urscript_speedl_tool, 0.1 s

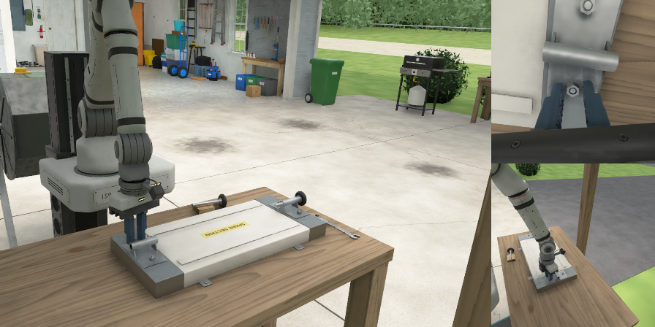R -235 498 920, 0 100 0, -61 0 -79, 21. Base. Camera 563, 2 31 95, 100 -6 0

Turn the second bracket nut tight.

speedl(in_tool([0.000, 0.000, 0.000, 0.00, 0.00, -2.08]), a=5)
rq_move(207)
set_base([0.000, 0.000, 0.00])
